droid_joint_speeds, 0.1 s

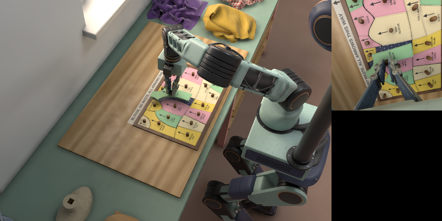R joints -55 50 -74 120 58 60 38, 443 -9 69, 1 1 -100, -100 -2 -1, 11. Torso joints 267. Base. Camera 62 887 1220, 25 -55 -80, -91 -42 0

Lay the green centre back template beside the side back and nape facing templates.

[0.10, 0.06, 0.15, 0.06, 0.12, -0.12, -0.06, 1.00, 0.000, 0.000, 0.000, 0.00]
